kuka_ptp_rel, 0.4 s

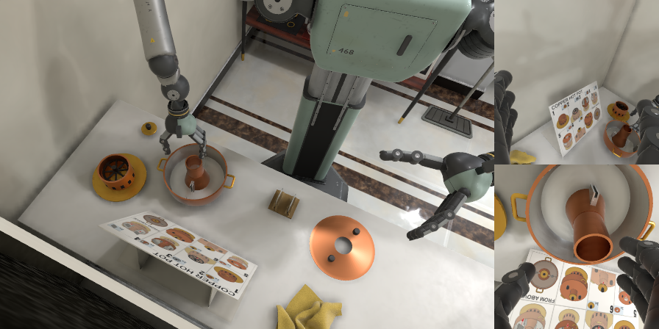R joints 22 106 -75 128 -20 -15 -3, 296 -453 201, 29 8 -95, -26 97 1, 89, tips 0 -54 145, 23 52 147, 0 52 147, -23 52 147. L joints 60 73 -51 135 -23 6 -172, 497 71 614, 43 -88 -18, -88 -46 13, 126, tips 0 76 145, 23 -74 147, 0 -74 147, -23 -74 147. Torso joints 935. Base. Camera 805 -170 1210, -45 -7 -89, -22 98 3

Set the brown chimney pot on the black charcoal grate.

R: PTP_REL {A1 -1.09, A2 -1.99, A3 -0.58, A4 -0.22, A5 1.38, A6 -0.26, A7 -6.84}
R: GRIP(90.0)
L: PTP_REL {A1 -0.04, A2 0.10, A3 0.02, A4 0.06, A5 0.07, A6 0.03, A7 0.00}
